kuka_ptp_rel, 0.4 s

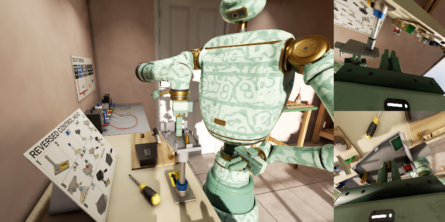R joints 83 15 -87 103 116 -114 -16, 390 -8 219, 1 0 -100, -62 -78 0, 11. L joints 27 42 -113 113 -44 -114 161, 278 142 103, 98 -19 0, 19 96 -19, 7. Torso joints 407. Base. Camera 764 395 455, -60 -75 -28, -78 62 -1

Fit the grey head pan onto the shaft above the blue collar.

R: PTP_REL {A1 -6.34, A2 -0.18, A3 -0.30, A4 -1.56, A5 -7.57, A6 1.59, A7 -0.96}
R: GRIP(0.0)
L: PTP_REL {A1 6.21, A2 -2.17, A3 -2.43, A4 -3.03, A5 -4.69, A6 12.09, A7 -2.64}
L: GRIP(0.0)
